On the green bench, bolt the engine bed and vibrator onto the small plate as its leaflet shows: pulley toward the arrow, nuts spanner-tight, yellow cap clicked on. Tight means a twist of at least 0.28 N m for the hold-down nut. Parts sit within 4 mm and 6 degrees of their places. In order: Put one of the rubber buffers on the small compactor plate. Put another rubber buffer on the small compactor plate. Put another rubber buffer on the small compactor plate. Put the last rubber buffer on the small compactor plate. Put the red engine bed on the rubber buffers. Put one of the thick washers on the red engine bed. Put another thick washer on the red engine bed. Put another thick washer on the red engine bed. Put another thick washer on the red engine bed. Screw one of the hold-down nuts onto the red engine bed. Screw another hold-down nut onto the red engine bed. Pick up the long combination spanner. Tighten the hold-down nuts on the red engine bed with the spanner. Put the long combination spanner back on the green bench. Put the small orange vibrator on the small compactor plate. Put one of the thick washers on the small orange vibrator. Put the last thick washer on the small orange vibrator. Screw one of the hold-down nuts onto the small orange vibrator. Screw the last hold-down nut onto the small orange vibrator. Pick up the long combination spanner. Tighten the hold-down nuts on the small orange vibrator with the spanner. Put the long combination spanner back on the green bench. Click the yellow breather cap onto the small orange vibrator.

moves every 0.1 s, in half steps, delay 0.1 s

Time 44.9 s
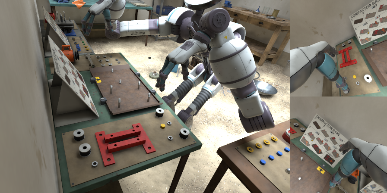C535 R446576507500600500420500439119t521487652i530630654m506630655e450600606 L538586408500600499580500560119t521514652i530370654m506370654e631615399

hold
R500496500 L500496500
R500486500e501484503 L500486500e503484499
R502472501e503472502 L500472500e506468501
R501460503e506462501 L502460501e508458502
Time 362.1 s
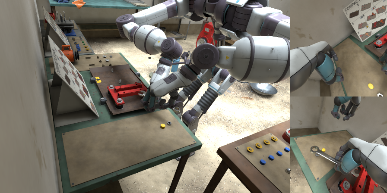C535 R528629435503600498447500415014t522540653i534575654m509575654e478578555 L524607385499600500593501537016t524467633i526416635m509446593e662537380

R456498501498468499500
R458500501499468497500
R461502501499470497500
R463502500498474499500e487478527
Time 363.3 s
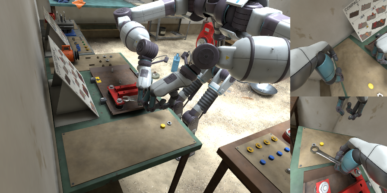C535 R514634435504600499483500402014t522540653i534575654m509575654e472571569 L524607385499600500593501537016t524467633i526416635m509446593e662537380

hold
hold
R500502500
R500504500500496500500
R497504501
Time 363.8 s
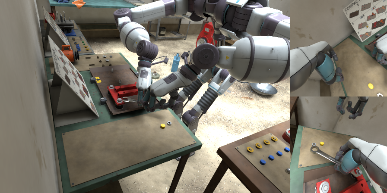C535 R514635435504600499483500402014t522540653i534575654m509575654e472572569 L524607385499600500593501537016t524467633i526416635m509446593e662537380

R491502500
R489502499
R489502499
R492502498
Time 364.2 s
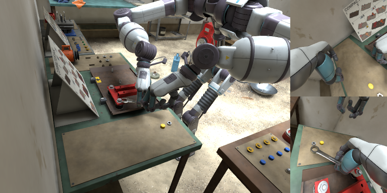C535 R512636435504600499484500401014t522540653i534575654m509575654e472572569 L524607385499600500593501537016t524467633i526416635m509446593e662537380

R495502497
R497500498
R497498505
R497498505
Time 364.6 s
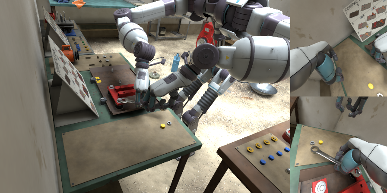C535 R511636434504600499484500401014t522540653i534575654m509575654e472572569 L524607385499600500593501537016t524467633i526416635m509446593e662537380

R497500498
hold
R497498501
R496498503
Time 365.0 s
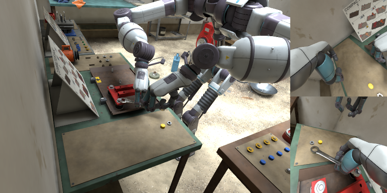C535 R510636434504600499484500401014t522540653i534575654m509575654e472572569 L524607385499600500593501537016t524467633i526416635m509446593e662537380

R494498499
R492500498
R492500498
R491500500
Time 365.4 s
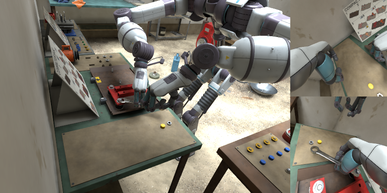C535 R509636434504600499484500401014t522540653i534575654m509575654e472572570 L524607385499600500593501537016t524467633i526416635m509446593e662537380

R491498500
R491498500e497490501
R493498501
R496500500
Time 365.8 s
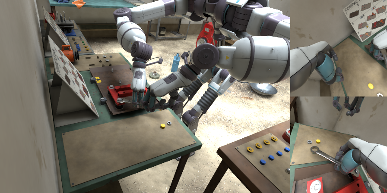C535 R507636434504600499484500401014t522540653i534575654m509575654e472571570 L524607385499600500593501537016t524467633i526416635m509446593e662537380

hold
hold
R500498500
hold
R498498495501506498500
